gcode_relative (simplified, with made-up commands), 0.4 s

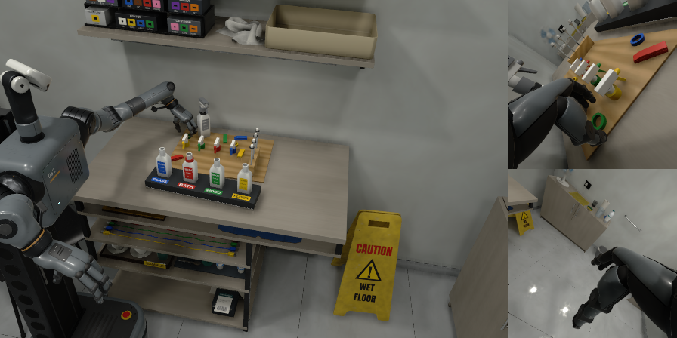R 391 -409 1210, 0 0 -100, 100 0 0, 96, tips 17 -13 122, 29 106 123, 6 107 125, -18 107 121. L 271 778 867, 9 9 -99, -95 29 -6, 60, tips 17 -9 124, 27 -85 125, 6 -86 124, -13 -40 66. Base. Camera 858 -987 2051, -11 79 -61, 99 16 4

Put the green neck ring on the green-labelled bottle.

T2 G91 G1 X1.5 Y4.0 Z-0.6 A-0.2 B-0.5 C0.5 S60.4
